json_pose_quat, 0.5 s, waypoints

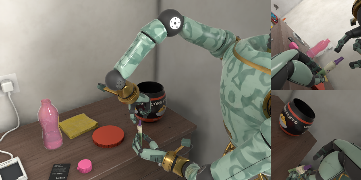R 356 -144 144, -2 -3 -100, -76 -64 3, 18, tips 13 18 104, 13 61 105, 5 36 62. L 356 -142 71, 38 -91 17, -92 -38 5, 3, tips 12 -31 105, 18 -47 105, 3 -46 105. Camera 363 538 599, 1 -89 -46, -100 -1 0
{"right": {"position": [0.356, -0.144, 0.144], "rotation": [0.016, 0.907, -0.421, -0.001], "gripper": 0.018, "thumb": [0.013, 0.018, 0.104], "index": [0.013, 0.061, 0.105], "middle": [0.005, 0.036, 0.062]}, "left": {"position": [0.356, -0.142, 0.071], "rotation": [0.439, 0.546, -0.341, 0.627], "gripper": 0.003, "thumb": [0.012, -0.031, 0.105], "index": [0.018, -0.047, 0.105], "middle": [0.003, -0.046, 0.105]}}

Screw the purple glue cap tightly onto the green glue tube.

{"right": {"position": [0.356, -0.144, 0.151], "rotation": [0.016, 0.907, -0.421, -0.002], "gripper": 0.023, "thumb": [0.013, 0.013, 0.105], "index": [0.013, 0.066, 0.106], "middle": [0.004, 0.036, 0.068]}, "left": {"gripper": 0.000, "thumb": [0.015, -0.040, 0.102], "index": [0.017, -0.039, 0.103], "middle": [0.004, -0.044, 0.104]}}
